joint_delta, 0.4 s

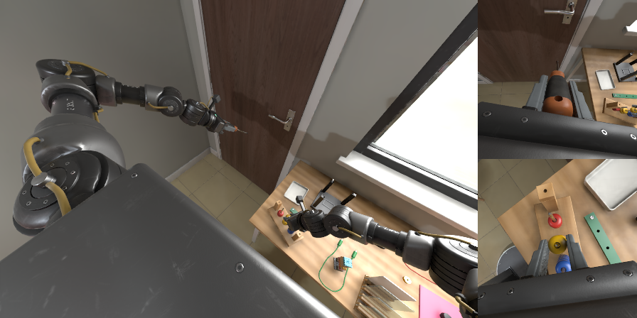R joints 63 12 -117 88 -28 -29 -89, 453 -2 105, 21 37 -90, 87 -49 1, 29. L joints 99 77 -123 116 -19 -19 -85, 552 415 383, 70 -25 -67, -34 -94 0, 32. Torso joints 941. Base. Camera 111 45 870, 50 36 -79, 59 -81 0

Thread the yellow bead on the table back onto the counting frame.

R462483485428545526458495 L500501500500501500499468
